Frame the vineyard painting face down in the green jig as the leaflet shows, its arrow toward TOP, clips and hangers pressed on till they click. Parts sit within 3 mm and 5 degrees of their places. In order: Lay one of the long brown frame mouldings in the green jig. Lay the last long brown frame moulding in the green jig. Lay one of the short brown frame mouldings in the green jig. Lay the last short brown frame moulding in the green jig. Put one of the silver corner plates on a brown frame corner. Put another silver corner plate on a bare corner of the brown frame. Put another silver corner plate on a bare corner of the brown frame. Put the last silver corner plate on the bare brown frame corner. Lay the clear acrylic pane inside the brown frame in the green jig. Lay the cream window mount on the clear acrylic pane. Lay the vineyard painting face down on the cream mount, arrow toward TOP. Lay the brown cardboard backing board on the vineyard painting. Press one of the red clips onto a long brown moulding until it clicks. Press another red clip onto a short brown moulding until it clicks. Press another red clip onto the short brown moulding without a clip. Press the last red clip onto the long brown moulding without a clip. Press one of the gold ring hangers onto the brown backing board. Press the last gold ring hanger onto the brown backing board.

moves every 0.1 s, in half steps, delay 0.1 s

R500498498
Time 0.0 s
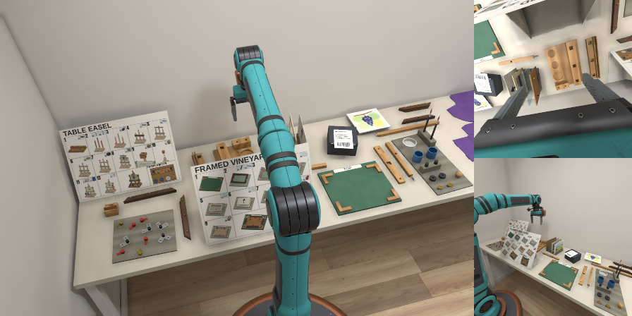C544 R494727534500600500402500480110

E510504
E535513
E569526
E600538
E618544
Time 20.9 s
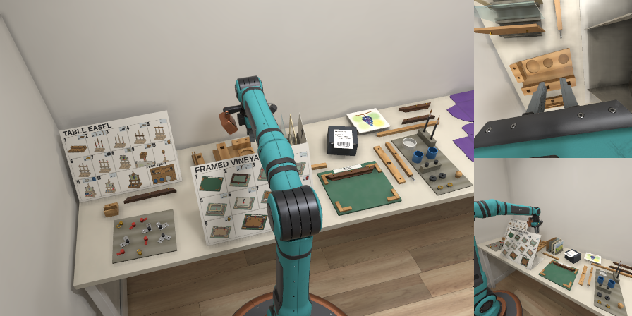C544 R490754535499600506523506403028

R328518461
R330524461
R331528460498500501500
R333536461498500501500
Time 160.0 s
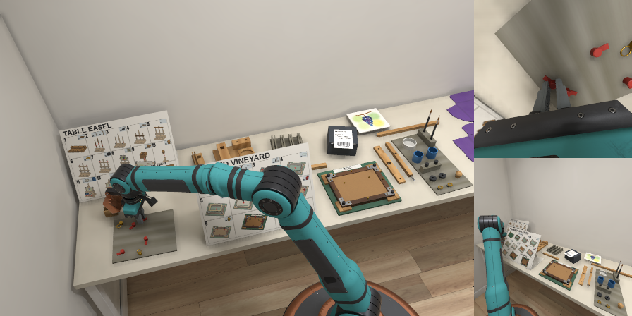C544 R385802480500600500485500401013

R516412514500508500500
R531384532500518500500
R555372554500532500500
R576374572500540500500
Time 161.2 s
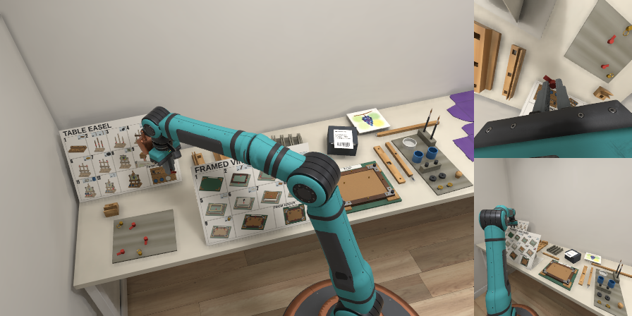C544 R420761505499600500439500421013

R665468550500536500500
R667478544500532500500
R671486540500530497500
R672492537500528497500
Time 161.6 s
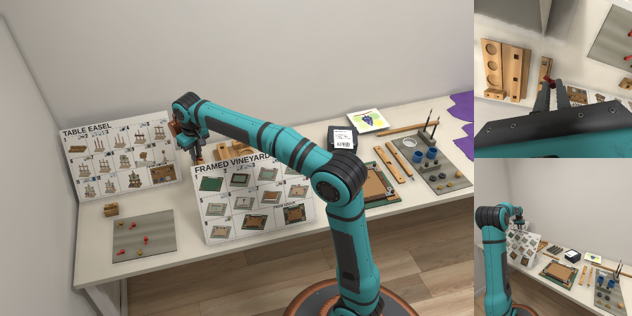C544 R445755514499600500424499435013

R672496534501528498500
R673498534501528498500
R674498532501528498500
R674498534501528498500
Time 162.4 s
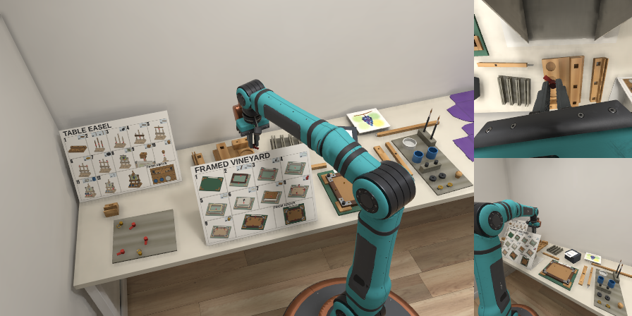C544 R498754525499600500408499462013

R672506530501528498500
R674512528501530498500
R673520522501534498500
R673528517500536498500
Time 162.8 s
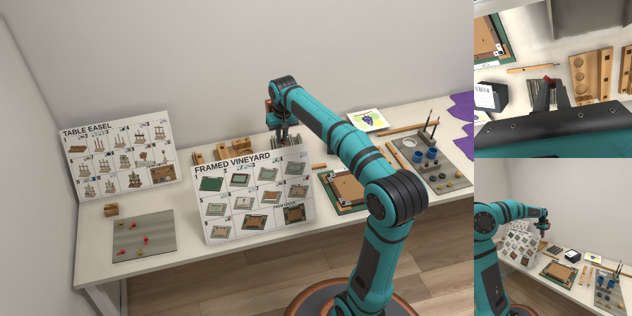C544 R525755530499600500403499477013

R671538511500538498500
R669546505500540498500
R665558498500544496500
R660568491500546496500
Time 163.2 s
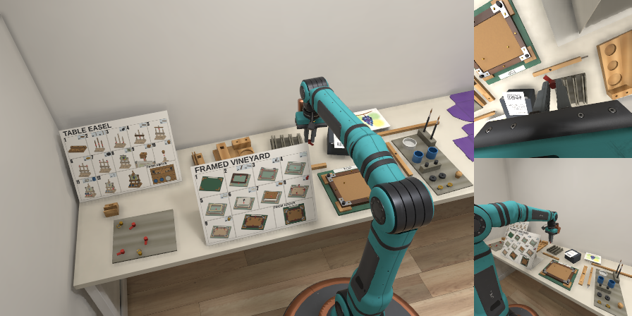C544 R552761533499600500400499497013

R656578484502548496500
R648586476502550498500
R635596472502550498500
R618600471500546498500
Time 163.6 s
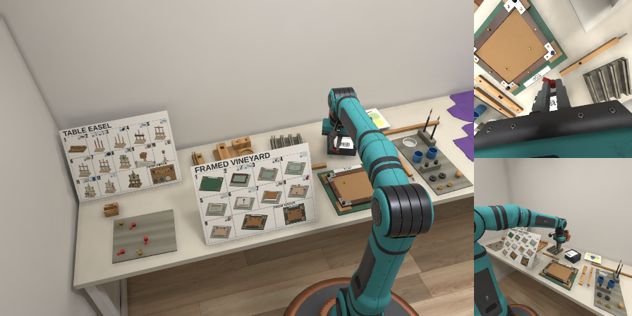C544 R576772531499600500403499523013

R585594476499534498500
R552580485499522498500
R525552491
R509528496
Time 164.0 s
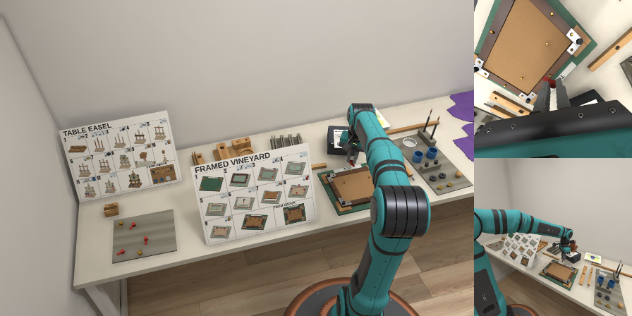C544 R592787527499600500410499543013

hold
hold
hold
hold
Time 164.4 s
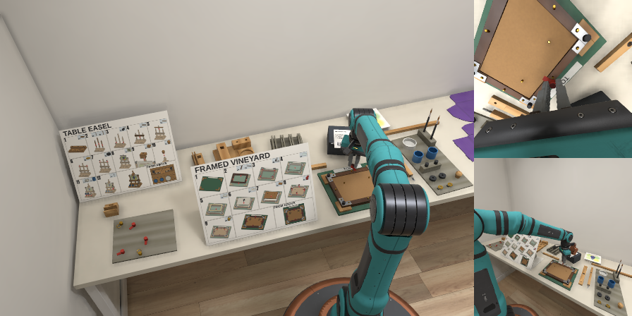C544 R593790527500600500410500544013

hold
hold
R498500496
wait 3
R499506498502510499500
R499514498504518498500
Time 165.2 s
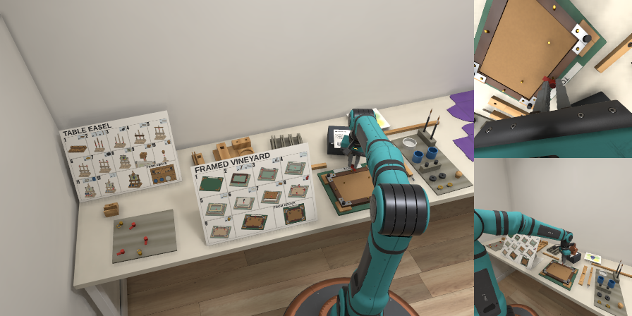C544 R593791527500600500410500544013

R498522496504522498500
R499524498504518498500
R499522498502512499500
R499520498502506499500
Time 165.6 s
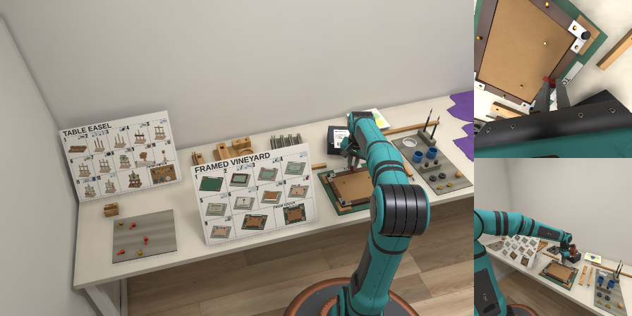C544 R593794527501600501415500553013

hold
R499506498
hold
hold
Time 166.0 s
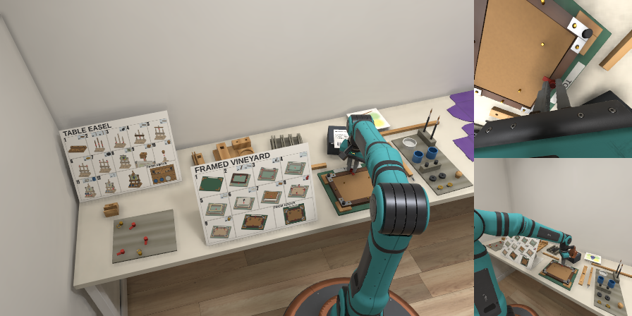C544 R592796527501600502416500555013

R499504498
R499510498
hold
R499510498
R499506498
R499502498
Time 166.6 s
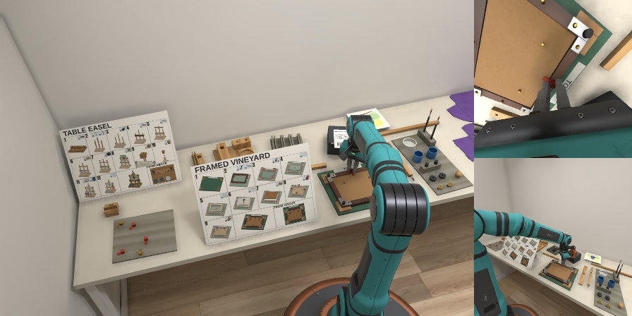C544 R593797527501600502416500555013

R499500498
hold
hold
R499500498500500500516
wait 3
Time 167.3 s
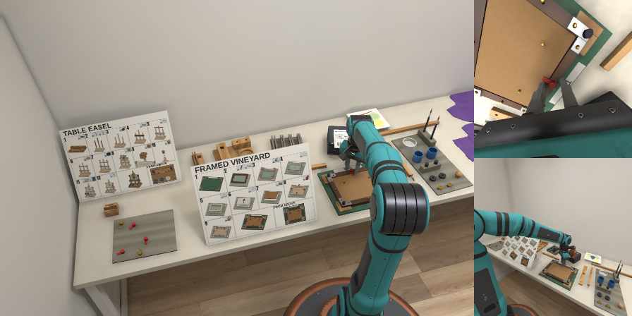C544 R592797527501600501416500555029

R501494497
R501474497
R496450501
R478414510501500502503
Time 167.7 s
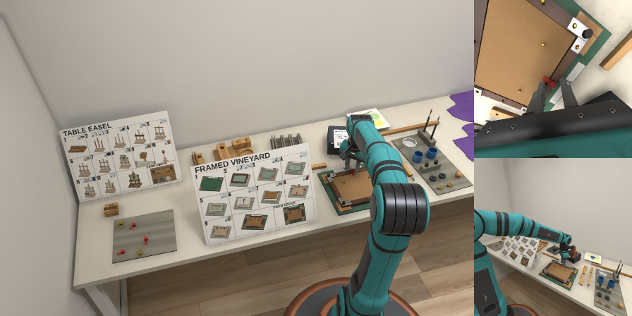C544 R592796526501600501416500555029

R451392520
R417382533500500500495
R388388538
R368398539
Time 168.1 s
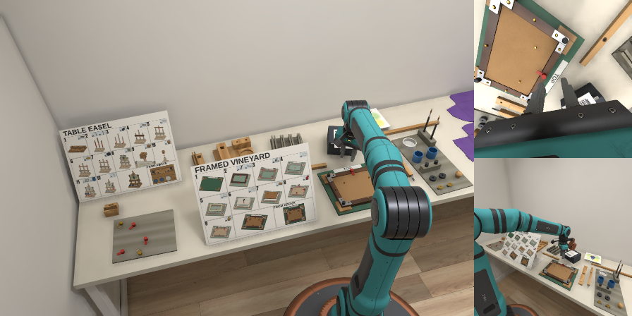C544 R585780530501600502416500555026

R354408533
R345418526499500503500
R337426518
R332438510
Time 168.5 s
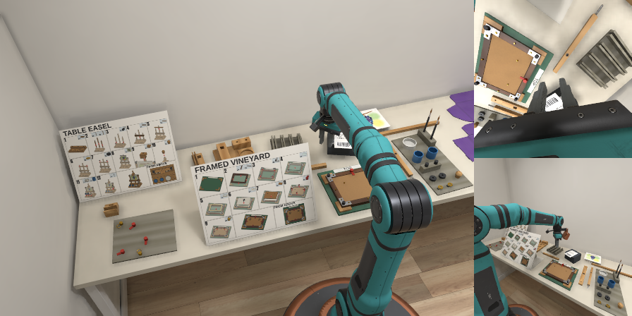C544 R562765535502600502416500555026

R329448502
R325458493
R324466484
R323476478
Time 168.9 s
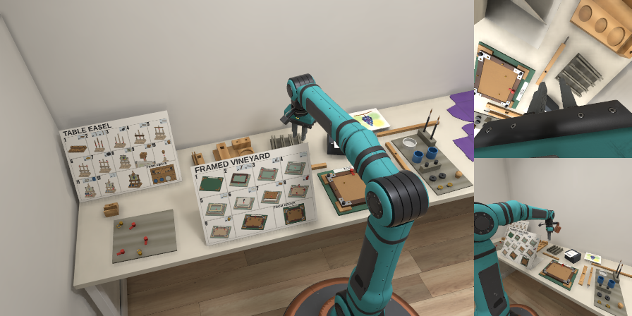C544 R536757536501600502416500555026

R324484472
R323490468
R324496462
R324498462
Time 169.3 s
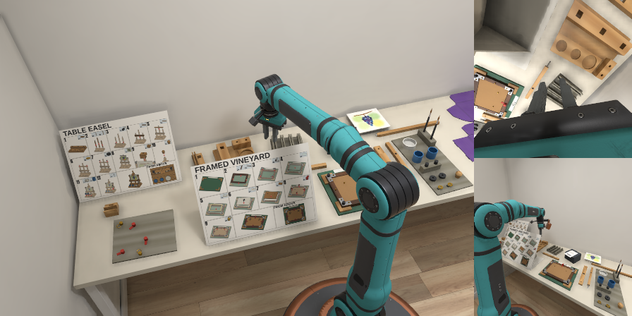C544 R508755532501600502416500555026

R325500460
R324500462
R325502460497500502500
R327504458
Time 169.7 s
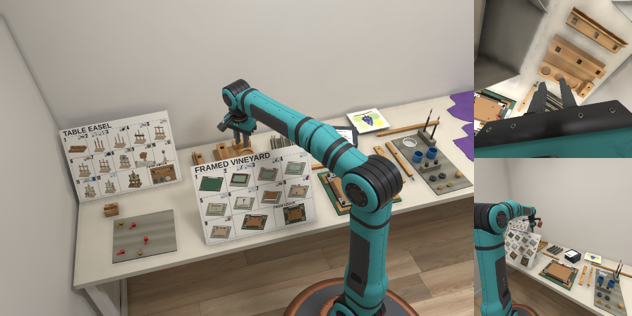C544 R484755527501600502416500555026

R327508456
R328512450
R331518446
R333526440
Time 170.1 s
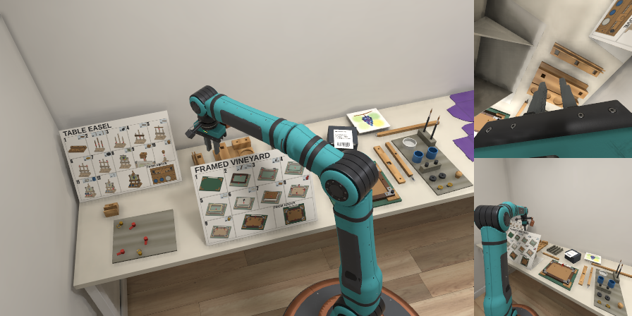C544 R454756520501600501417501555026

R337534435
R341540430
R345546425499500503500
R352554420
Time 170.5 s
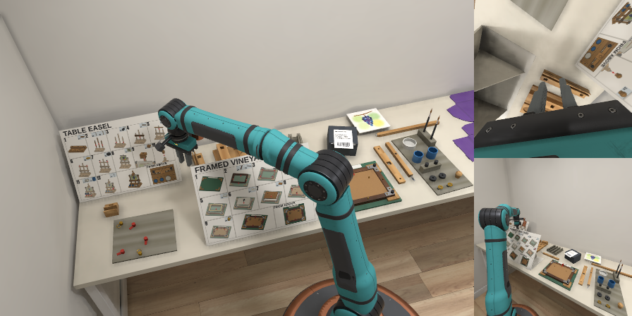C544 R428761510501600501417501555026

R357560414
R361568409
R368572405
R373578402
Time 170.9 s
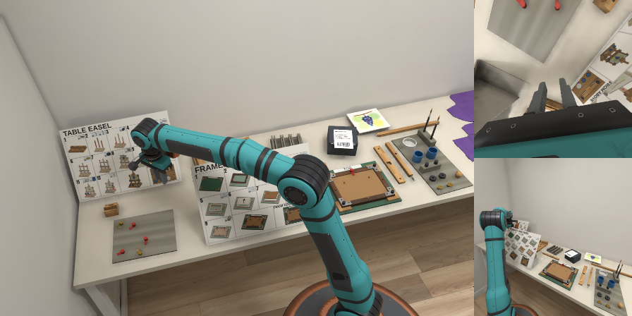C544 R406770497501600501416500555026

R379582400
R386586400
R395586406
R422580429
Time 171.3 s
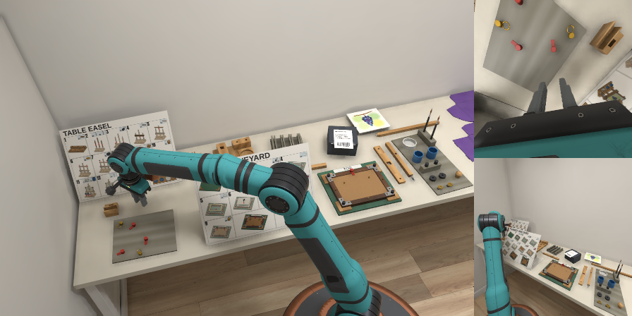C544 R387784482501600501416500555026

R450570454
R478546478
R493524490
hold
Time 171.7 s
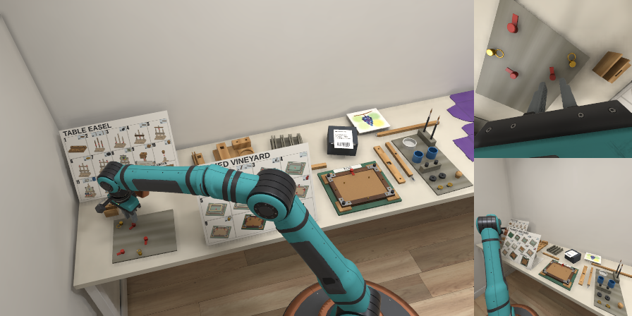C544 R378794475501600501416500555026

hold
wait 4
R504496499
hold
hold
